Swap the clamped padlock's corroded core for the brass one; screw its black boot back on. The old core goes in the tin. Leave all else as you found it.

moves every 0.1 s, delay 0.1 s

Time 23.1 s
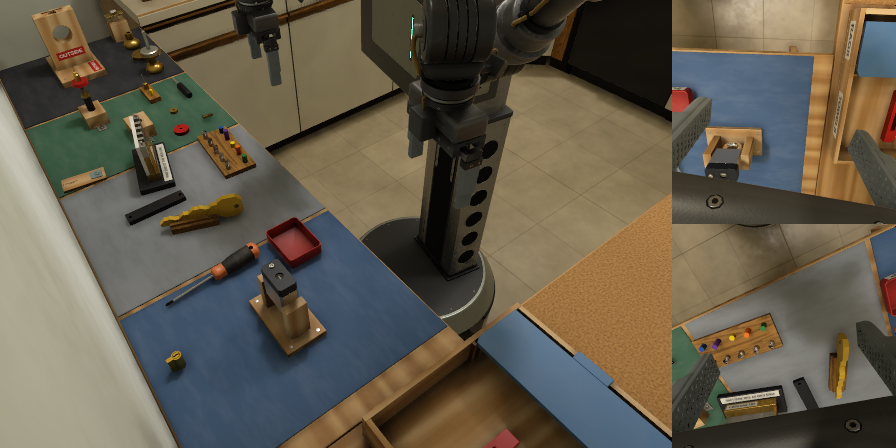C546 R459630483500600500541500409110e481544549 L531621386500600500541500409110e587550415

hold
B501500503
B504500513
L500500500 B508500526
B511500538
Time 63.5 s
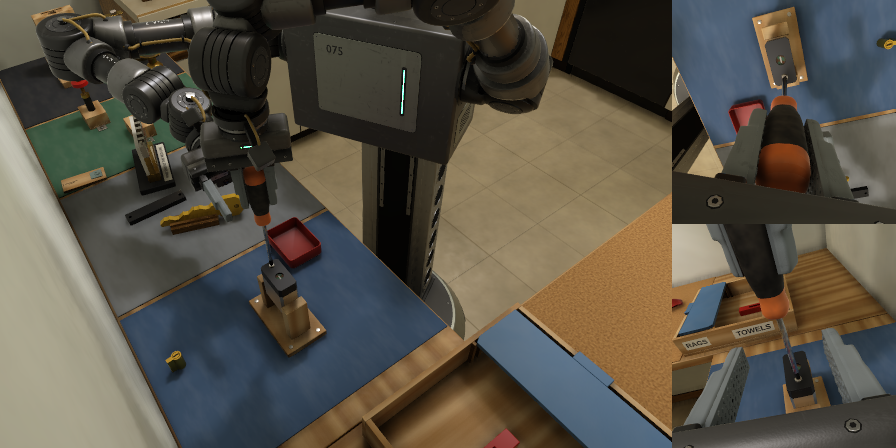C546 R460639392553526419416500445059e368613480 L467627383500600500404500473029e530554399

L500503501501437500500e499502498
L499503501501437500500e499503498
L499503501501437500500e499502499
L499503501501437500500e499500500
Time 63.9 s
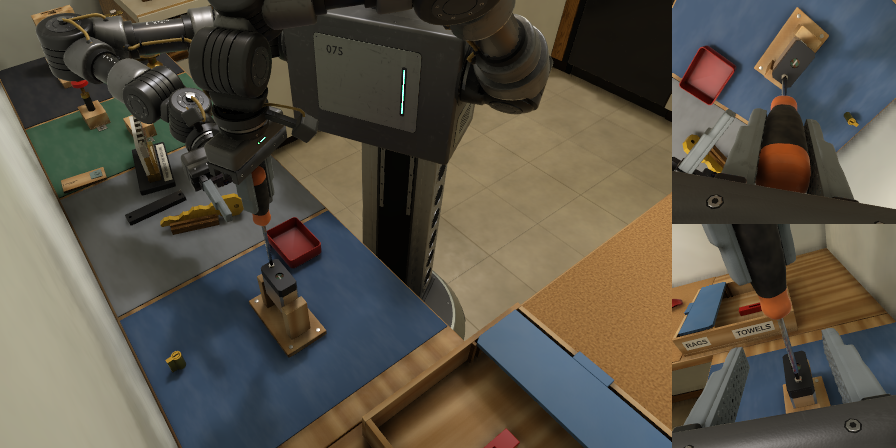C546 R460639392553526419416500445059e368613480 L467627384500600500460500408029e530554399

L499503501500437500500e499502498
L499503501500438500500e499503497
L499503500501441500500
L499503500501461500500
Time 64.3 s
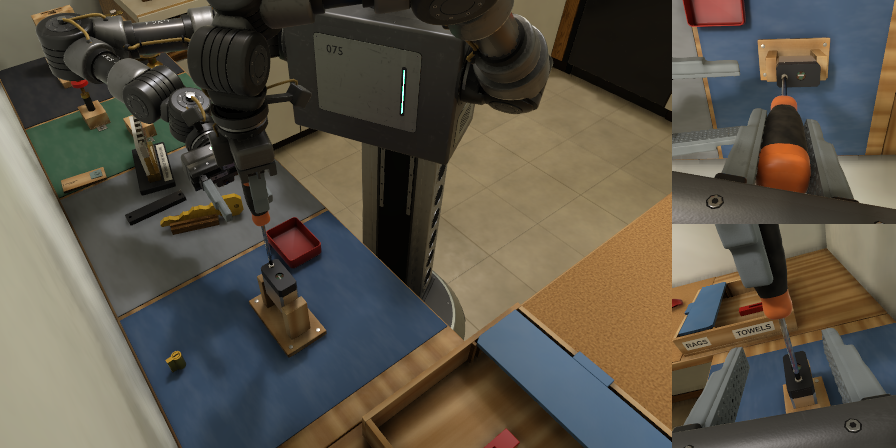C546 R460639392553525419416500445059e368613480 L466627384500600499546499411029e530554399

hold
L500503500
hold
hold
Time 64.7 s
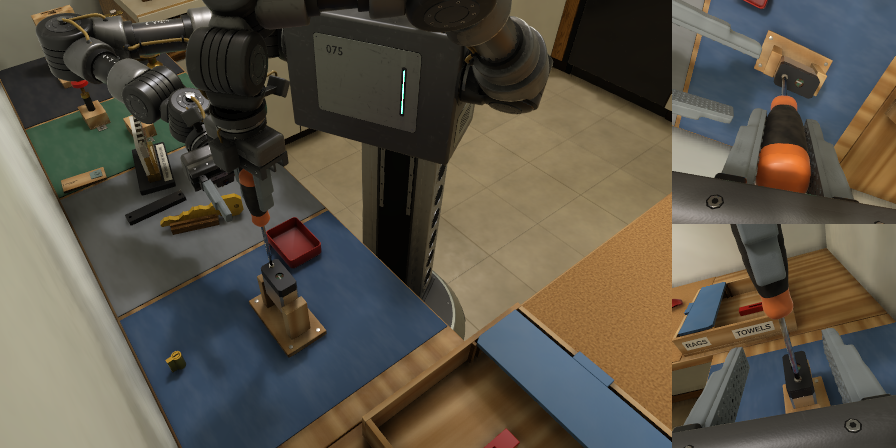C546 R460639392553526419416500445059e368613480 L466627384500600499573499431029e529556398

L500498500e501497503
L500494500501503500500e502493508
L500494501500524500500e503490511
L501497501500547500500e504489511
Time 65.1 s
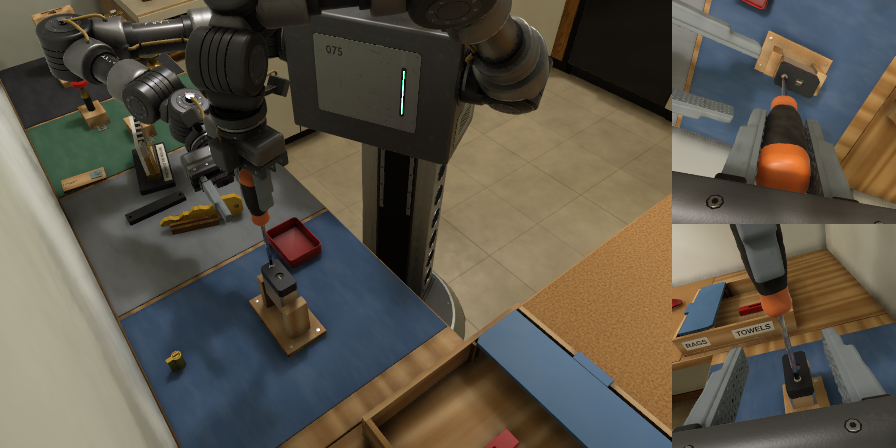C546 R460639392553526419416500445059e368613480 L466626384500600500572500430029e529555399

L501499501500559500500
L501499500500561500500
L501500499500561500500
L501500499500561500500e504490513
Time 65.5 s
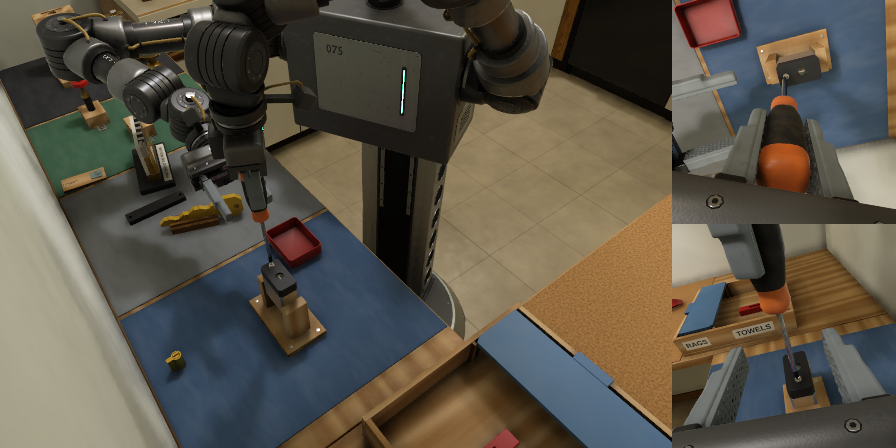C546 R460639392553526419416500445059e368613480 L467626384500600500504500400029e530550404

L501500500500562500500
L501499499500562501500e502494509
L500500499500562501500e501498503
L500500499500562500500e501500500
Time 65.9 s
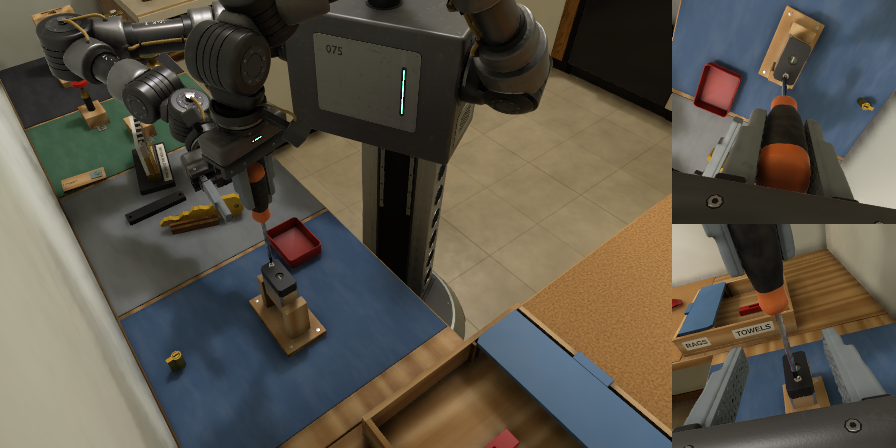C546 R460639392553525419416500445059e368613480 L467626384500600500425501434029e531547409

L500500499499561500500e499500501
L500500499500562500500e500500500
L499500500500562500500e500500500
L499500500500561500500e499500500
